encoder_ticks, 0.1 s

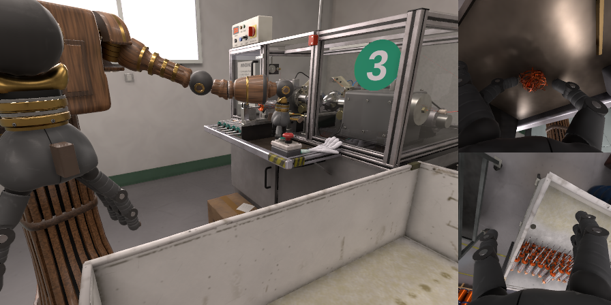R joints 53 0 61 0 -114 -90, 698 -238 1007, 0 0 -100, 0 100 0, 126, tips 0 -75 145, 23 74 147, 0 74 147, -23 74 147. L joints 51 38 32 21 -95 81, 566 645 902, -10 -2 -99, 39 -92 -2, 54, tips 0 37 134, 23 -102 129, 0 -34 134, -23 -102 129. Torso joints 809. Camera 1012 -331 1198, -56 77 -30, 81 58 -3
2647,2048,2746,2048,750,1024,126,0,-75,145,23,74,147,0,74,147,-23,74,147,2623,2486,2410,2291,973,2969,54,0,37,134,23,-102,129,0,-34,134,-23,-102,129,809

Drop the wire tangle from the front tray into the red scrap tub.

2648,2048,2746,2047,750,1024,126,0,-75,145,23,74,147,0,74,147,-23,74,147,2626,2482,2393,2281,984,2968,46,0,33,129,23,-103,129,0,-30,131,-23,-103,129,809
